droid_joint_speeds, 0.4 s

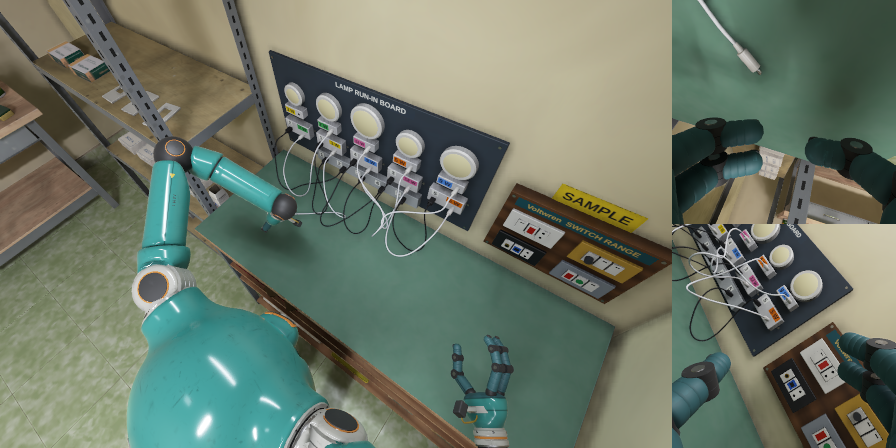R joints 50 130 -87 131 68 66 44, 381 -367 259, 80 60 7, 27 -46 85, 79, tips 0 -48 146, 12 47 147, -12 48 147. L joints 123 70 -118 122 75 -88 86, 445 342 97, 14 57 -81, -97 -9 -24, 27, tips 0 22 130, 12 -21 131, -12 -21 131. Torso joints 434. Base. Camera 93 -286 1024, 40 39 -83, 61 -79 -7

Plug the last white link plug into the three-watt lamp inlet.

[0.00, 0.00, 0.00, 0.00, 0.00, 0.00, 0.00, 0.37, 0.000, 0.000, 0.000, 0.000, 0.000, 0.000, 0.000, 0.000, 0.000, -0.14, -0.15, 0.01, -0.23, 0.13, -0.03, 0.15, 0.79, 0.000, 0.000, 0.000, 0.000, 0.000, 0.000, 0.000, 0.000, 0.000, 0.000, 0.000, 0.000, 0.000]
